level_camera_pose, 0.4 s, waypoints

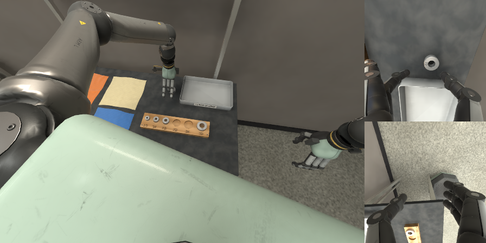R 473 544 128, -1 100 -1, -16 -1 -99, 77, tips 0 -48 145, 23 46 147, 0 47 147, -23 46 147. L -72 650 577, 0 100 0, 16 0 99, 64, tips 0 42 145, 23 -99 132, 0 -40 147, -23 -97 134. Base. Camera 737, 0 90 44, 100 0 0
R618636282499600499484499401077t500500500i500500500m500500500r500500500 L482662394500600500516500599064t500500500i500500500m500500500r500500500 B500500500

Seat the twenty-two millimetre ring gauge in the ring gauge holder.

L484668399500600501516499599064t500501500i500496496r500495495
